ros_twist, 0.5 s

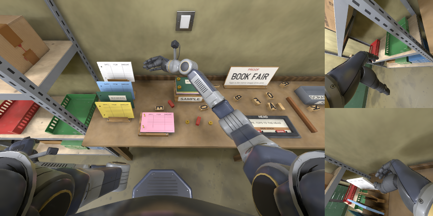R 651 89 223, -5 96 -26, 98 0 -21, 16, tips 15 32 124, 21 62 126, 4 62 125, -13 62 121, -27 65 109. L 227 543 85, -7 34 -94, -85 -51 -13, 96, tips 15 12 123, 21 -106 124, 4 -106 125, -13 -107 122, -28 -104 102. Base. Head 0 56. Camera 105 0 627, 56 0 -83, 0 -100 0

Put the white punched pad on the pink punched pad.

right_twist: {linear: {x: 0.006, y: 0.133, z: -0.024}, angular: {x: 0.02, y: -0.06, z: 0.01}}
right_gripper: {position: 0.015}
right_thumb: {thumb_x: 0.000, thumb_y: 0.000, thumb_z: 0.000}
right_index: {index_x: 0.000, index_y: 0.000, index_z: 0.000}
right_middle: {middle_x: 0.000, middle_y: 0.000, middle_z: 0.000}
right_ring: {ring_x: 0.000, ring_y: 0.000, ring_z: 0.000}
right_little: {little_x: 0.000, little_y: 0.000, little_z: 0.000}
left_twist: {linear: {x: 0.000, y: 0.001, z: 0.000}, angular: {x: 0.00, y: 0.00, z: 0.00}}
left_gripper: {position: 0.096}
left_thumb: {thumb_x: 0.000, thumb_y: 0.000, thumb_z: 0.000}
left_index: {index_x: 0.000, index_y: 0.000, index_z: 0.000}
left_middle: {middle_x: 0.000, middle_y: 0.000, middle_z: 0.000}
left_ring: {ring_x: 0.000, ring_y: 0.000, ring_z: 0.000}
left_little: {little_x: 0.000, little_y: 0.000, little_z: 0.000}
cmd_vel: {linear: {x: 0.000, y: 0.000}, angular: {z: 0.000}}
head: {pan: 0.00, tilt: 0.00}
